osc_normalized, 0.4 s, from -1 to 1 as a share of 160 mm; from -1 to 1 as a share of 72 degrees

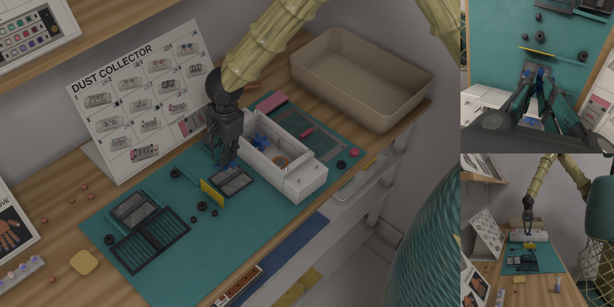R 684 -5 127, 1 1 -100, 100 -9 0, 15. Base. Camera 82 604 1124, 45 -47 -76, -73 -69 0

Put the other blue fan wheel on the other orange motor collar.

[-0.272, -0.526, 0.053, 0.000, 0.000, 0.000, 1.00, 0.000, 0.000, 0.000]
